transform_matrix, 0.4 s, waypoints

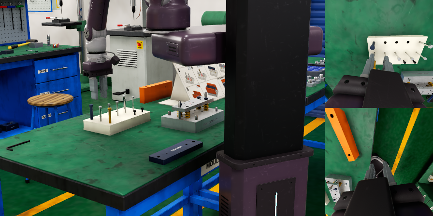R 329 -452 179, 1 0 -100, -63 -78 -1, 26. L 464 277 126, 0 -1 -100, 32 -95 1, 28. Base. Camera -1123 713 487, 89 -38 -25, -40 -92 -2
right matrix: 0.777 -0.629 0.007 0.329 -0.629 -0.777 0.003 -0.452 0.003 -0.007 -1.000 0.179; gripper: 0.026
left matrix: 0.948 0.317 0.003 0.464 0.317 -0.948 -0.007 0.277 0.000 0.007 -1.000 0.126; gripper: 0.028
base: 0.000 0.000 0.000

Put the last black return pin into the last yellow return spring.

right matrix: 0.777 -0.629 0.007 0.329 -0.629 -0.777 0.003 -0.452 0.004 -0.006 -1.000 0.179
left matrix: 0.936 0.352 0.005 0.475 0.352 -0.936 0.001 0.307 0.005 0.001 -1.000 0.125
